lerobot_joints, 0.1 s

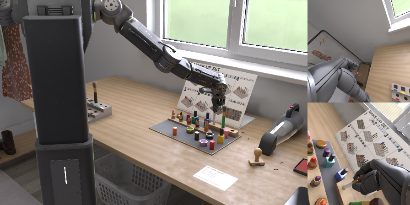R joints -30 43 46 43 96 -46 -70, 154 -725 874, 0 1 -100, 92 -39 -1, 5, tips 13 30 104, 20 48 105, 5 47 105, -8 34 53, -17 33 48. L joints 130 25 -112 102 88 -68 77, 547 32 1351, 0 0 -100, -100 0 0, 81, tips 13 10 103, 18 -89 104, 3 -90 105, -11 -90 102, -24 -88 86. Torso joints 918. Base. Camera -1330 -223 1511, 92 -12 -36, -13 -99 0
{"right_j1.pos": -29.9, "right_j2.pos": 43.4, "right_j3.pos": 46.0, "right_j4.pos": 42.9, "right_j5.pos": 96.2, "right_j6.pos": -45.5, "right_j7.pos": -69.8, "right_grip.pos": 7, "right_thumb_x.pos": 13.2, "right_thumb_y.pos": 29.6, "right_thumb_z.pos": 104.2, "right_index_x.pos": 19.6, "right_index_y.pos": 48.1, "right_index_z.pos": 105.4, "right_middle_x.pos": 5.2, "right_middle_y.pos": 46.7, "right_middle_z.pos": 105.5, "right_ring_x.pos": -8.2, "right_ring_y.pos": 33.8, "right_ring_z.pos": 53.0, "right_little_x.pos": -17.5, "right_little_y.pos": 33.0, "right_little_z.pos": 48.2, "left_j1.pos": 130.4, "left_j2.pos": 25.4, "left_j3.pos": -112.3, "left_j4.pos": 101.9, "left_j5.pos": 88.3, "left_j6.pos": -68.4, "left_j7.pos": 76.6, "left_grip.pos": 100, "left_thumb_x.pos": 12.7, "left_thumb_y.pos": 10.3, "left_thumb_z.pos": 103.3, "left_index_x.pos": 17.7, "left_index_y.pos": -89.0, "left_index_z.pos": 104.3, "left_middle_x.pos": 3.3, "left_middle_y.pos": -89.5, "left_middle_z.pos": 105.3, "left_ring_x.pos": -10.5, "left_ring_y.pos": -90.1, "left_ring_z.pos": 102.1, "left_little_x.pos": -23.6, "left_little_y.pos": -87.9, "left_little_z.pos": 85.7, "t1.pos": 917.7, "forward.pos": 0.0, "left.pos": 0.0, "turn_left.pos": 0.0}

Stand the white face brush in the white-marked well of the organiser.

{"right_j1.pos": -31.2, "right_j2.pos": 43.5, "right_j3.pos": 46.3, "right_j4.pos": 44.6, "right_j5.pos": 96.1, "right_j6.pos": -45.5, "right_j7.pos": -68.3, "right_grip.pos": 0, "right_thumb_x.pos": 13.4, "right_thumb_y.pos": 36.9, "right_thumb_z.pos": 102.0, "right_index_x.pos": 18.7, "right_index_y.pos": 43.8, "right_index_z.pos": 104.1, "right_middle_x.pos": 4.7, "right_middle_y.pos": 42.2, "right_middle_z.pos": 103.4, "right_ring_x.pos": -8.2, "right_ring_y.pos": 33.8, "right_ring_z.pos": 51.0, "right_little_x.pos": -17.5, "right_little_y.pos": 33.0, "right_little_z.pos": 46.4, "left_j1.pos": 130.4, "left_j2.pos": 25.4, "left_j3.pos": -112.3, "left_j4.pos": 101.9, "left_j5.pos": 88.3, "left_j6.pos": -68.4, "left_j7.pos": 76.6, "left_grip.pos": 100, "left_thumb_x.pos": 12.7, "left_thumb_y.pos": 10.3, "left_thumb_z.pos": 103.3, "left_index_x.pos": 17.7, "left_index_y.pos": -89.0, "left_index_z.pos": 104.3, "left_middle_x.pos": 3.3, "left_middle_y.pos": -89.5, "left_middle_z.pos": 105.3, "left_ring_x.pos": -10.5, "left_ring_y.pos": -90.1, "left_ring_z.pos": 102.1, "left_little_x.pos": -23.6, "left_little_y.pos": -87.9, "left_little_z.pos": 85.7, "t1.pos": 917.7, "forward.pos": 0.1, "left.pos": 0.3, "turn_left.pos": 0.0}
